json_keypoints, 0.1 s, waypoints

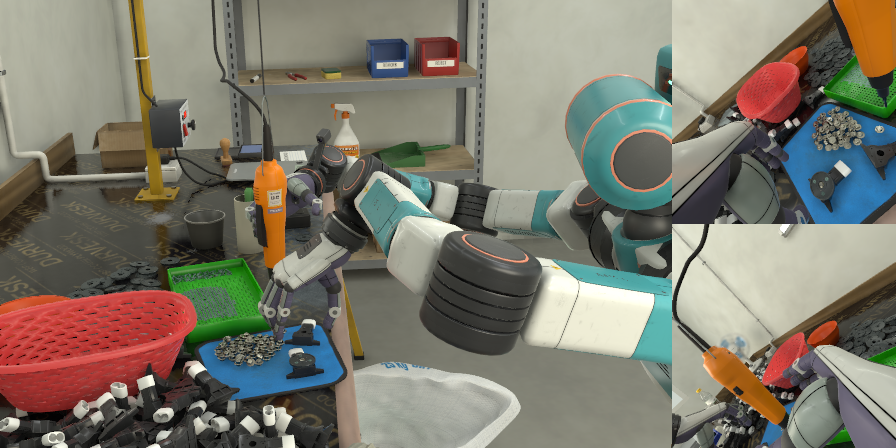R 632 -273 172, -17 97 -16, 99 17 -1, 84, tips 15 -2 122, 21 96 121, 4 97 123, -13 98 119, -28 96 102. L 608 -25 92, 0 0 -100, -99 -11 0, 56, tips 15 -12 122, 21 -83 123, 4 -83 123, -12 -84 120, -28 -85 106. Camera 581 973 587, -2 -94 -33, -100 4 -3
{"right": {"points": [653.0, -390.1, 191.5, 581.4, -282.3, 173.1, 683.4, -264.5, 171.7], "thumb": [15.2, -2.0, 122.3], "index": [21.3, 96.4, 121.2], "middle": [3.5, 96.8, 123.1], "ring": [-12.5, 97.5, 119.5], "little": [-27.9, 95.7, 101.5]}, "left": {"points": [608.0, -25.1, 212.2, 569.7, -28.8, 92.3, 645.4, -20.8, 92.0], "thumb": [15.1, -12.0, 121.7], "index": [21.1, -82.9, 123.1], "middle": [4.1, -83.3, 122.9], "ring": [-12.4, -83.7, 119.7], "little": [-27.6, -84.5, 105.7]}}

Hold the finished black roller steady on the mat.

{"right": {"points": [675.9, -377.9, 182.0, 604.1, -268.7, 177.0, 706.1, -250.8, 175.9], "thumb": [15.4, -2.5, 122.3], "index": [21.2, 96.2, 121.9], "middle": [3.6, 97.0, 123.1], "ring": [-12.5, 97.3, 119.5], "little": [-27.8, 96.0, 101.6]}, "left": {"points": [612.0, -37.4, 195.5, 573.8, -41.5, 75.5, 650.0, -33.4, 75.5], "thumb": [15.1, -11.7, 121.7], "index": [21.2, -82.7, 123.2], "middle": [4.1, -83.9, 122.9], "ring": [-12.5, -84.2, 119.7], "little": [-27.5, -84.8, 105.9]}}
